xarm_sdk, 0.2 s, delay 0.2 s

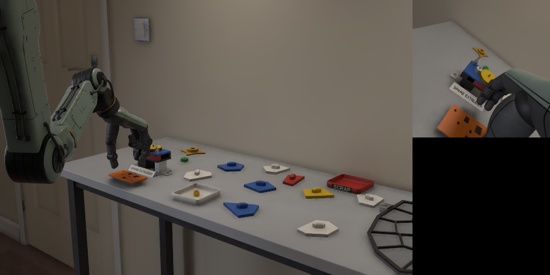R 526 246 67, 0 0 -100, 100 0 0, 67, tips 20 13 149, 31 99 150, 8 99 150, -13 50 73. Camera -401 -961 499, 70 68 -24, 69 -72 -1
arm.set_servo_cartesian([525.6, 246.2, 67.3, 179.8, -0.2, 90.0])
arm.set_gripper_position(498)
arm.move_thumb(20.1, 12.7, 148.8)
arm.move_index(30.7, 99.5, 150.2)
arm.move_middle(8.5, 99.2, 149.8)
arm.move_ring(-13.5, 50.3, 73.5)

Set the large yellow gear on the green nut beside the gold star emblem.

arm.set_servo_cartesian([563.7, 252.9, 137.8, 179.1, 0.3, 90.2])
arm.set_gripper_position(503)
arm.move_thumb(19.1, 11.8, 148.8)
arm.move_index(30.6, 99.8, 150.2)
arm.move_middle(8.4, 99.2, 149.8)
arm.move_ring(-13.5, 48.7, 79.1)
